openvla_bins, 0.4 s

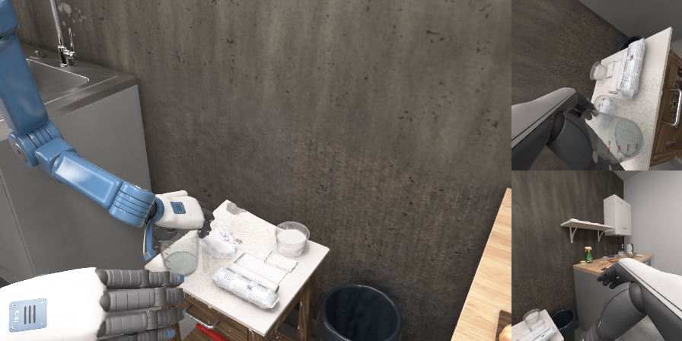R -192 183 680, 36 22 91, 92 -22 -31, 136, tips 21 -15 175, 30 148 177, 6 149 178, -18 150 173, -40 147 146. L -208 185 1266, -22 50 84, -90 24 -38, 110, tips 22 1 177, 30 -128 178, 5 -131 178, -18 -126 173, -39 -128 155. Camera 962, 1 -84 -53

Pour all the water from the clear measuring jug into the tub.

128 128 128 128 128 128 255 128 128 128 128 128 128 128 128 128 128 128 128 128 128 128 128 116 121 128 128 128 174 128 118 128 128 134 128 128 133 128 128 130 128 128 128 128
